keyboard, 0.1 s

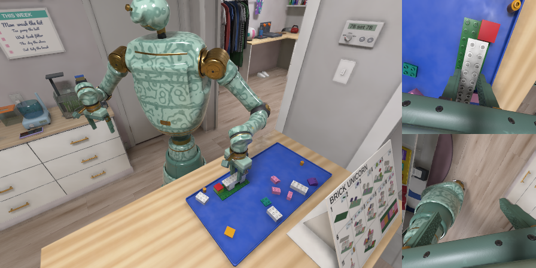R -539 539 797, 1 100 3, -95 0 32, 110. L 130 617 526, 0 100 -1, -56 1 83, 31. Base. Camera 686, -2 60 80, 100 3 0

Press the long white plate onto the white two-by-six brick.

L> r4 x30
